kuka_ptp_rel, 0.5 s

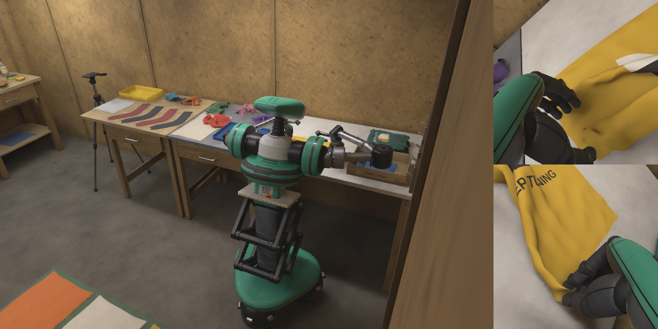R joints 111 75 -96 136 67 -71 57, 449 -198 36, -14 -2 -99, 98 14 -14, 0, tips 14 36 126, 22 50 126, 1 51 127, -13 47 122, -27 49 109. L joints 70 41 -52 122 39 -100 62, 526 114 55, -2 0 -100, -100 -6 2, 54, tips 15 -12 125, 21 -81 126, 4 -82 125, -12 -80 122, -28 -82 110. Torso joints 141. Base. Camera -1395 -652 1164, 74 42 -53, 46 -89 -5

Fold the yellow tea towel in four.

L: PTP_REL {A1 -1.18, A2 0.34, A3 -0.59, A4 0.02, A5 -1.11, A6 1.18, A7 0.20}
L: GRIP(47.5)
L: SET_thumb({thumb_x 0.0, thumb_y -5.5, thumb_z 0.0})
L: SET_index({index_x 0.0, index_y 3.4, index_z -0.1})
L: SET_middle({middle_x 0.0, middle_y 2.9, middle_z -0.1})
L: SET_ring({ring_x 0.0, ring_y 2.7, ring_z 0.0})
L: SET_little({little_x 0.1, little_y 1.1, little_z -0.9})
